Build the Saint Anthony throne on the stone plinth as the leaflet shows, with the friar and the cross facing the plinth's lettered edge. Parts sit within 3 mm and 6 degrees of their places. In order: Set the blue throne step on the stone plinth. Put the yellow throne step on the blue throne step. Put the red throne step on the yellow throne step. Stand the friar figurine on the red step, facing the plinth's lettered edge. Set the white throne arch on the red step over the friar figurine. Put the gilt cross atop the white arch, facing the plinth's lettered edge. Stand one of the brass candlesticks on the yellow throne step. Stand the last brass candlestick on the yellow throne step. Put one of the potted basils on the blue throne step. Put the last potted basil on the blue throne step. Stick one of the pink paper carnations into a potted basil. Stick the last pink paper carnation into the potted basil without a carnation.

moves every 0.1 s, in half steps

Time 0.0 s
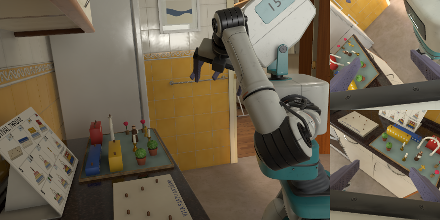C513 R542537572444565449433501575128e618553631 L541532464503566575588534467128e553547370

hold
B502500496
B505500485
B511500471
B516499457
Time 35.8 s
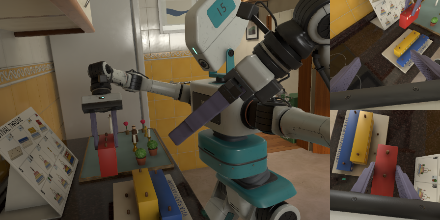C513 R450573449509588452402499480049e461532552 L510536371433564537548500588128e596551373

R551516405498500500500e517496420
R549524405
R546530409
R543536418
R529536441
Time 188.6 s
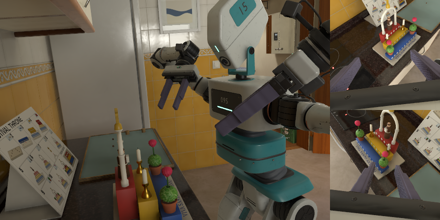C513 R499549478462569439415500553050e495510588 L530536378433564537548500588128e616551380

done
